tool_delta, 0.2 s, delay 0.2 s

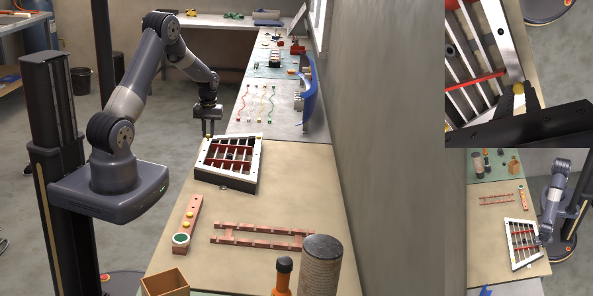R -44 716 1631, 1 100 1, -99 1 14, 20. Camera 1579, 1 43 90, 100 -2 0

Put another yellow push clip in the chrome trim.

R500500513500500500480
